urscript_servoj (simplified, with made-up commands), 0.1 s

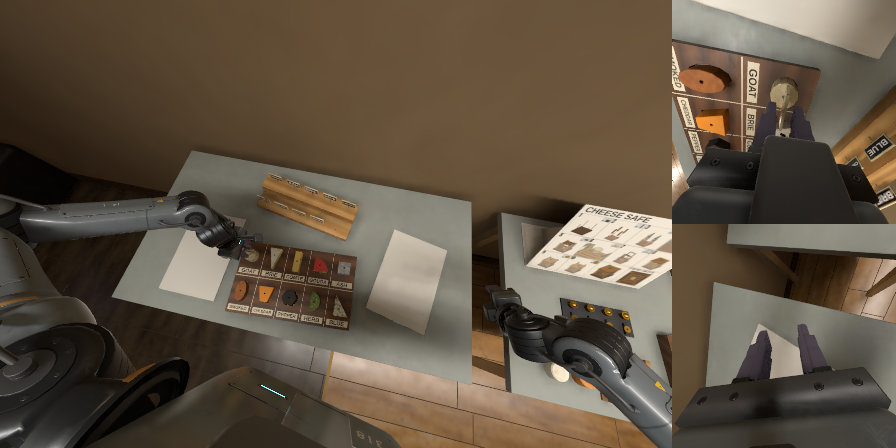R joints 60 79 -87 129 -54 -48 5, 408 -374 215, 49 -17 -86, -77 -54 -34, 36. L joints 55 79 -96 119 -56 -24 -134, 277 387 106, 0 0 -100, 97 23 0, 22. Torso joints 558. Base. Head 22 69. Camera 212 20 865, 34 13 -93, 37 -93 0
right: servoj([1.0464, 1.3742, -1.5166, 2.2499, -0.9368, -0.8387, 0.0957])
right: rq_move(157)
left: servoj([0.9531, 1.3761, -1.6685, 2.0762, -0.9728, -0.4251, -2.3337])
left: rq_move(196)
set_torso([0.558])
set_base([0.000, 0.000, 0.0000])
set_head([0.3778, 1.2001])

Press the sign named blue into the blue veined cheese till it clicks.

right: servoj([1.0477, 1.3746, -1.5155, 2.2485, -0.9380, -0.8372, 0.0950])
left: servoj([1.0190, 1.3467, -1.6157, 2.0587, -1.0863, -0.3706, -2.3200])
set_base([0.000, 0.000, 0.0002])
